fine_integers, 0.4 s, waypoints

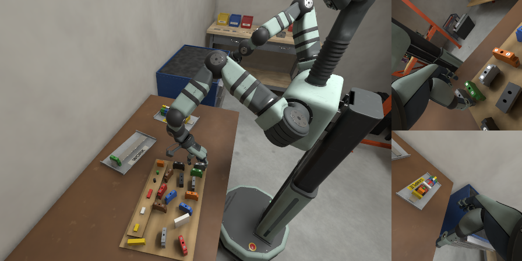R 460 -87 278, 0 0 -100, 100 0 0, 81, tips 13 -10 103, 18 89 104, 3 89 105, -11 90 102. L 312 316 85, 0 0 -100, 92 38 0, 37, tips 13 -6 105, 12 -73 105, 5 -36 62, -8 -34 55. Base. Camera 72 726 718, 40 -62 -68, -82 -58 5
46022,-8748,27775,-22211,-22212,33,8060,1254,-1026,10332,1775,8898,10428,331,8947,10526,-1055,8989,10218,31212,31600,8541,17467,26104,2,3653,1273,-555,10451,1242,-7294,10544,514,-3642,6237,-832,-3356,5513,0,0,0

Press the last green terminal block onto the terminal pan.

46021,-8775,27777,-22215,-22216,18,8060,1252,-1025,10333,1776,8897,10428,329,8946,10527,-1056,8988,10219,31162,31701,8029,17465,26107,12,3532,1272,-710,10451,1241,-7134,10544,516,-3643,6248,-834,-3355,5524,-25,0,1
